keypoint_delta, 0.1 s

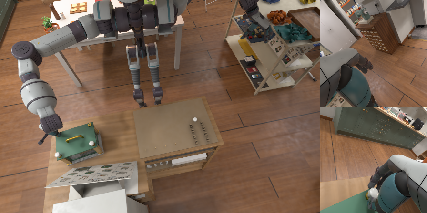R -683 1027 441, 0 100 1, -86 0 51, 19, tips 20 38 153, 34 78 154, 9 77 155. L 572 801 978, 1 100 0, -96 1 27, 119, tips 22 14 152, 30 -130 154, 6 -130 154. Base. Camera 1210, -3 86 52, 100 4 0

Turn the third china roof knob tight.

R500499501507500504493500496t500500500i500500500m500500500 L500500500 B500500500
